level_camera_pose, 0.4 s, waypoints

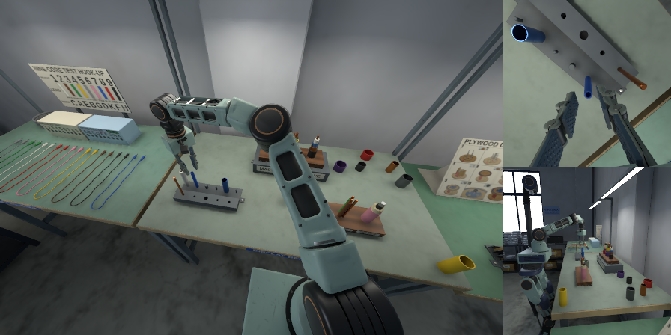R -265 539 487, 0 100 0, -68 0 -73, 33. Base. Head 10 48. Camera 1553, 0 74 67, 100 0 0
R434635372500600500432500427033 B500500500 E500500

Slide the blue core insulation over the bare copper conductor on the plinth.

R434646372500600500432500427032 E501500
